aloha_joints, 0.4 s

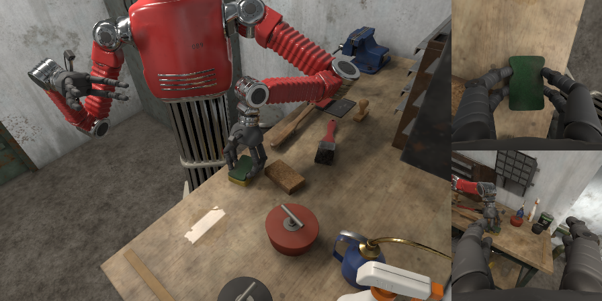R joints 17 26 21 143 89 -76 54, 401 -171 298, 52 85 -7, 80 -46 39, 126, tips 18 -74 147, 18 74 147, -18 74 147, -18 -74 147. L joints 52 50 -54 127 -118 91 -60, 448 179 31, 25 -18 -95, -57 -82 0, 47, tips 18 31 147, 18 -32 147, -18 -33 147, -18 33 147. Torso joints 452. Camera 1069 202 685, -73 -8 -68, 0 99 -12
[0.915, 0.870, -0.946, 2.210, -2.059, 1.588, -1.048, 0.37, 0.018, 0.031, 0.147, 0.018, -0.032, 0.147, -0.018, -0.033, 0.147, -0.018, 0.033, 0.147, 0.291, 0.446, 0.361, 2.496, 1.557, -1.319, 0.939, 1.00, 0.018, -0.074, 0.147, 0.018, 0.074, 0.147, -0.018, 0.074, 0.147, -0.018, -0.074, 0.147, 0.452]

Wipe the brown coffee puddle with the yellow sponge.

[0.916, 0.870, -0.947, 2.209, -2.059, 1.589, -1.048, 0.56, 0.018, 0.044, 0.146, 0.018, -0.044, 0.146, -0.018, -0.044, 0.146, -0.018, 0.045, 0.147, 0.291, 0.446, 0.361, 2.495, 1.557, -1.319, 0.939, 1.00, 0.018, -0.074, 0.147, 0.018, 0.074, 0.147, -0.018, 0.074, 0.147, -0.018, -0.074, 0.147, 0.452]
